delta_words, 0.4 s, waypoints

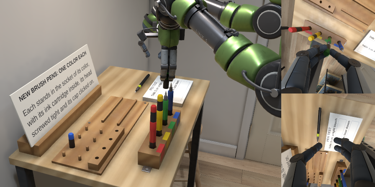R 55 446 1157, 0 100 -1, 100 0 -8, 30, tips 0 -24 145, 12 23 147, -12 23 146. L 77 384 833, -1 100 -8, -1 8 100, 4, tips 0 11 144, 12 -11 146, -12 -10 146. Base. Camera 585, 0 47 88, 100 -1 0

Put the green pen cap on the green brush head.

R right 0 tipaway 1 open 1t500500500i500501500m500500500 L down 25 ccw 1 close 4t500487495i500510495m500511495 B499500500
